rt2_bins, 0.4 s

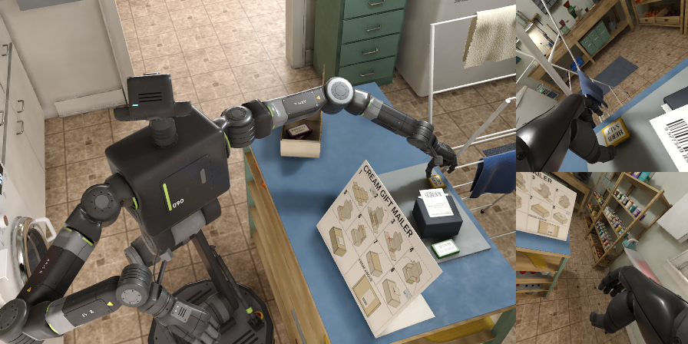R 396 -202 261, 6 8 -99, 86 49 10, 44, tips 15 18 124, 21 76 125, 4 76 126, -12 77 122, -27 79 109. L 365 804 65, -1 0 -100, -44 -90 0, 41, tips 15 -8 124, 15 -85 125, 6 -43 74, -10 -40 66, -21 -39 60. Base. Camera 944 -425 1412, -54 41 -73, 64 77 -4

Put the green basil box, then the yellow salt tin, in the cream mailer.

0 128 128 128 128 128 128 139 128 128 128 128 128 128 128 128 128 128 128 128 128 128 128 129 127 97 128 128 127 157 128 126 128 128 132 128 128 128 128 128 128 128 128 128 128 128 128 128
